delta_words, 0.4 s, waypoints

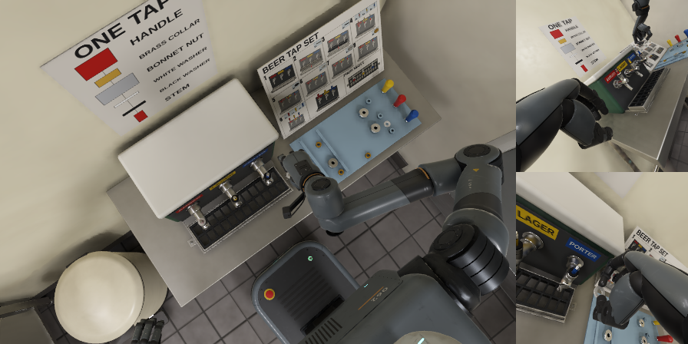R 92 1095 211, 0 100 1, -40 -1 92, 6, tips 17 30 108, 25 59 109, 6 45 64, -14 43 57. L -259 1130 -200, 6 84 53, -6 53 -84, 22, tips 17 -27 123, 25 -66 124, 6 -66 125, -14 -66 121. Base. Camera 2107, 0 98 19, 100 0 0

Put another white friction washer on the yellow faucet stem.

R left 133 up 16 near 58 ccw 11 close 6t501506497i500495497m500500501r500500501 L right 0 open 1t500501500i500500500m500500500r500500500 B500500500
